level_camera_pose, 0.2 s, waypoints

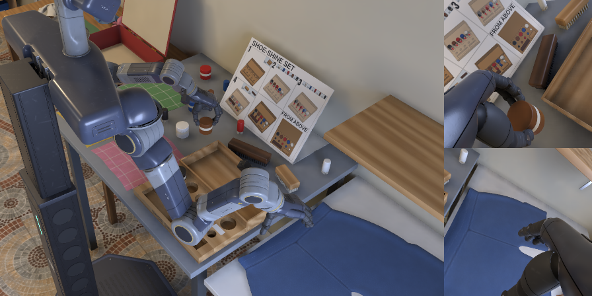R 202 1067 878, 0 100 0, 91 0 42, 96, tips 15 -12 123, 21 106 124, 4 106 125, -13 107 122, -28 104 102. L -10 1169 1417, 0 100 -1, -98 0 -21, 41, tips 15 -17 124, 24 -72 126, 7 -73 125, -10 -43 56, -22 -42 51. Base. Camera 1290, 3 67 74, 100 -4 0
R550767470500600500591500542096t500500500i500500500m500500500r500500500l500500500 L497792604500600499402500479041t500500500i500500500m500500500r500500500l500500500 B500500500

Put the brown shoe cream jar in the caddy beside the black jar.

L496791595500600499401500487026t501485497i499507499m500508498
